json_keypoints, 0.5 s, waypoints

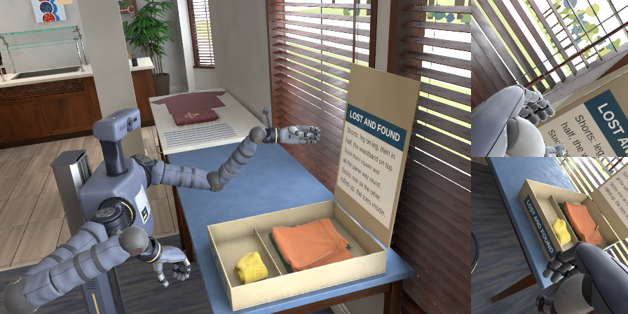R 273 -382 177, 0 0 -100, 61 79 0, 26, tips 15 26 124, 21 67 125, 4 68 125, -12 67 122, -28 70 109. L 790 176 387, 79 -61 1, -61 -78 14, 44, tips 15 -17 124, 21 -76 125, 4 -77 125, -13 -77 122, -27 -79 109. Base. Camera 525 -1356 938, -3 93 -38, 100 0 -9
{"right": {"points": [272.9, -381.7, 297.4, 259.4, -400.2, 177.3, 287.5, -363.5, 177.4], "thumb": [15.0, 26.2, 124.2], "index": [20.8, 67.4, 125.4], "middle": [3.5, 67.6, 125.1], "ring": [-12.1, 67.4, 121.8], "little": [-27.8, 69.7, 109.1]}, "left": {"points": [694.9, 250.0, 385.0, 770.1, 151.3, 391.1, 809.1, 201.2, 382.1], "thumb": [15.0, -17.4, 124.3], "index": [21.0, -76.0, 125.4], "middle": [4.2, -76.7, 125.3], "ring": [-12.8, -77.1, 121.7], "little": [-27.5, -78.7, 109.2]}, "base": [0.0, 0.0, 0.000]}

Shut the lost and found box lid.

{"right": {"points": [273.0, -381.9, 297.6, 259.1, -400.7, 177.6, 287.9, -363.3, 177.6], "thumb": [14.9, 25.7, 124.2], "index": [20.8, 67.5, 125.4], "middle": [3.6, 68.2, 124.9], "ring": [-12.1, 67.6, 121.8], "little": [-27.8, 69.8, 109.2]}, "left": {"points": [790.7, 256.5, 380.4, 865.9, 157.9, 386.3, 904.7, 207.3, 376.5], "thumb": [15.1, -16.9, 124.3], "index": [21.0, -75.8, 125.3], "middle": [4.3, -76.8, 125.2], "ring": [-12.8, -76.9, 121.7], "little": [-27.4, -78.6, 109.5]}}
